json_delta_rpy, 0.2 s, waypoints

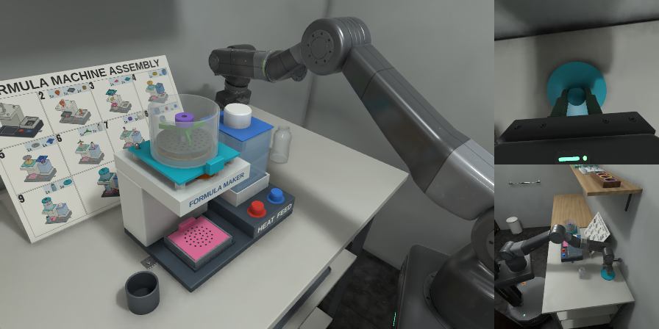R 761 -351 26, 17 -5 -99, -26 -97 0, 30. Base. Camera 286 524 516, 34 -77 -54, -88 -46 9

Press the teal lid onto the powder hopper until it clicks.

{"arm": {"position": {"x": 0.3, "y": 0.0, "z": 0.2}, "grip": 0.18}, "base": {"forward": -0.1, "left": 0.1, "turn_left": 0.0}}
